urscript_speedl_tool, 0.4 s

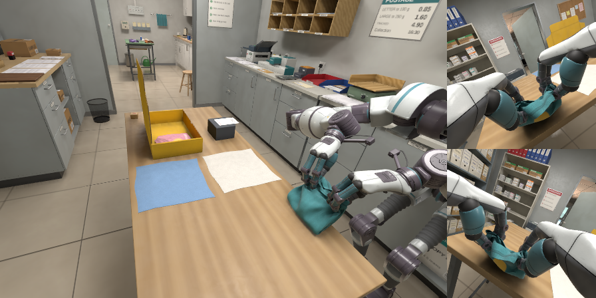R 336 435 543, -22 90 -38, -78 -39 -49, 0, tips 21 52 152, 30 72 155, 4 67 153. L 372 435 453, -42 90 10, 89 39 23, 5, tips 23 -47 152, 31 -72 154, 6 -71 154. Base. Camera 525, 4 52 86, 100 -7 0

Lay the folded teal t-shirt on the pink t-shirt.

speedl(in_tool([0.000, 0.096, -0.065, 0.20, -0.04, 0.05]), a=5) # right
rq_move(255) # right
set_thumb([0.000, 0.000, 0.000]) # right
set_index([0.000, 0.000, 0.000]) # right
set_middle([0.000, 0.000, 0.000]) # right
speedl(in_tool([0.001, -0.099, -0.064, -0.23, -0.02, -0.04]), a=5) # left
rq_move(255) # left
set_thumb([0.000, 0.000, 0.000]) # left
set_index([0.000, 0.000, 0.000]) # left
set_middle([0.000, 0.000, 0.000]) # left
set_base([0.000, 0.000, 0.000])
